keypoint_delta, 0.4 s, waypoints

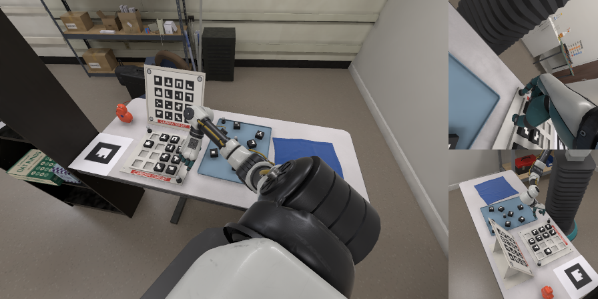R -146 653 445, -28 96 6, -22 0 -98, 36, tips 15 11 124, 15 82 125, 6 43 74, -10 40 65, -22 40 58. Base. Head -50 51. Camera 732, 0 78 62, 100 0 0

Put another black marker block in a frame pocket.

R635496521553509494553509485t500499500i500500500m500500500r500500500l501499502
